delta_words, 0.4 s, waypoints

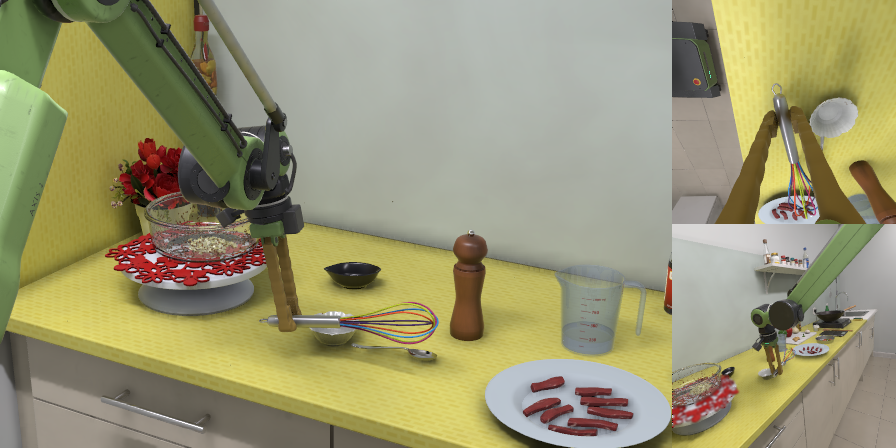R -69 680 1487, 17 98 -5, 27 0 96, 16. Camera 1631, 0 34 94, 100 0 0

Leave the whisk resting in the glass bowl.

R left 22 up 98 away 14 ccw 14 close 16
